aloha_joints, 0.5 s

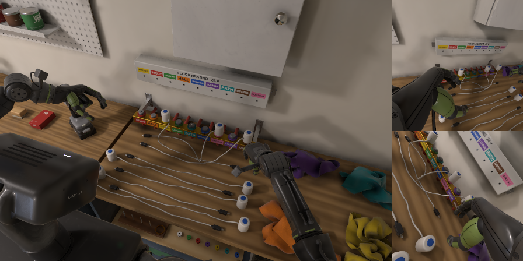R joints 69 69 -66 104 73 -51 2, 543 -311 119, 22 -6 -97, 84 52 15, 52, tips 15 13 124, 24 80 126, 6 80 126, -10 40 66, -22 39 60. L joints 76 77 -48 117 103 -61 57, 440 219 300, -1 -71 -70, -100 0 1, 51, tips 15 -14 125, 24 -80 125, 6 -80 125, -10 -40 66, -22 -39 59. Torso joints 425. Base. Camera -59 -299 875, 66 22 -72, 33 -94 1
[1.323, 1.346, -0.840, 2.043, 1.796, -1.062, 0.993, 0.53, 0.015, -0.014, 0.125, 0.024, -0.080, 0.125, 0.006, -0.080, 0.125, -0.010, -0.040, 0.066, -0.022, -0.039, 0.059, 1.208, 1.206, -1.144, 1.815, 1.281, -0.887, 0.030, 0.54, 0.015, 0.013, 0.124, 0.024, 0.080, 0.126, 0.006, 0.080, 0.126, -0.010, 0.040, 0.066, -0.022, 0.039, 0.060, 0.425, 0.000, 0.000, 0.000]

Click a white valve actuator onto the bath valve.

[1.323, 1.344, -0.841, 2.040, 1.795, -1.062, 0.993, 0.54, 0.015, -0.014, 0.125, 0.024, -0.080, 0.125, 0.006, -0.080, 0.125, -0.010, -0.040, 0.066, -0.022, -0.039, 0.059, 1.089, 1.320, -1.176, 1.993, 1.030, -0.817, 0.352, 0.54, 0.015, 0.013, 0.124, 0.024, 0.080, 0.126, 0.006, 0.080, 0.126, -0.010, 0.040, 0.065, -0.022, 0.039, 0.060, 0.425, 0.000, 0.000, 0.000]
